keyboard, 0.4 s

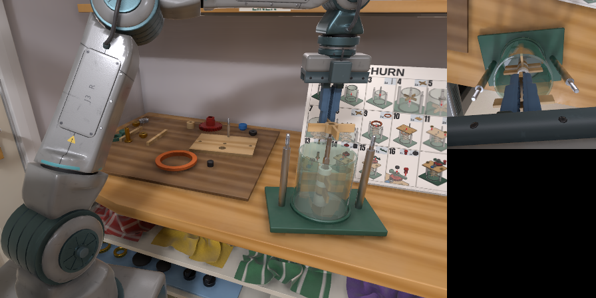R 203 190 560, 0 100 -1, 100 0 -5, 4. Base. Camera 390, 0 42 91, 100 0 0

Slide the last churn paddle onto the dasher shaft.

> d1 f32 s1 x4
